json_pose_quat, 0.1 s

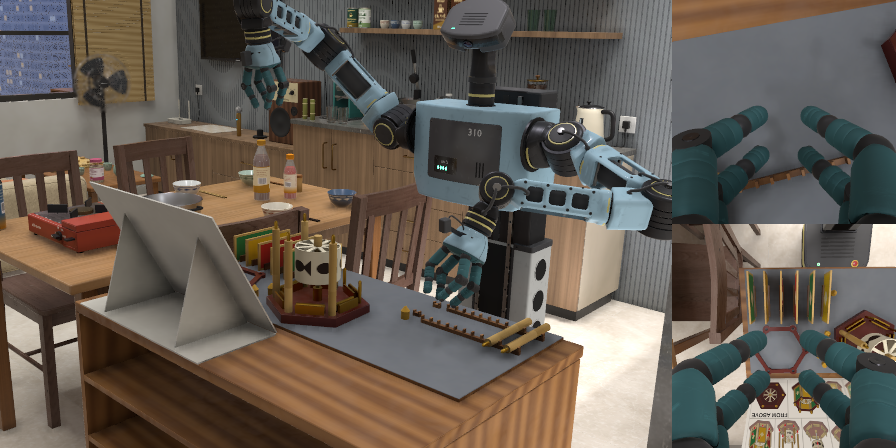R 405 -355 419, -17 0 -98, 0 100 0, 24, tips 19 -20 131, 19 20 131, -19 20 131, -19 -20 131. L 458 197 104, 50 -16 -85, -24 -97 4, 24, tips 19 20 132, 19 -20 131, -19 -20 131, -19 20 131. Base. Camera 1582 962 590, -71 -66 -25, -68 73 2
{"right": {"position": [0.405, -0.355, 0.419], "rotation": [0.088, -0.002, -0.996, 0.000], "gripper": 0.024, "thumb": [0.019, -0.020, 0.131], "index": [0.019, 0.020, 0.131], "middle": [-0.019, 0.020, 0.131], "ring": [-0.019, -0.020, 0.131]}, "left": {"position": [0.458, 0.197, 0.104], "rotation": [0.053, 0.956, -0.112, 0.266], "gripper": 0.024, "thumb": [0.019, 0.020, 0.132], "index": [0.019, -0.020, 0.131], "middle": [-0.019, -0.020, 0.131], "ring": [-0.019, 0.020, 0.131]}, "base": [0.000, 0.000, 0.000]}

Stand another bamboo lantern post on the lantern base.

{"right": {"ring": [-0.019, -0.019, 0.131]}, "left": {"position": [0.438, 0.233, 0.088], "rotation": [0.027, 0.982, -0.076, 0.171], "ring": [-0.019, 0.019, 0.131]}}
